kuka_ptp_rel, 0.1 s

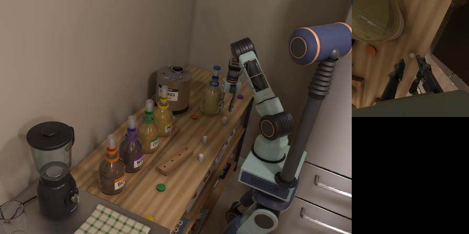R joints 29 50 -33 90 34 50 -23, 373 -428 103, 1 1 -100, -79 -61 -1, 40. Torso joints 405. Base. Camera -106 1317 1219, 34 -75 -56, -88 -47 9

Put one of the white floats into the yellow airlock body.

PTP_REL {A1 0.25, A2 0.12, A3 0.04, A4 -0.12, A5 0.04, A6 -0.01, A7 -0.19}
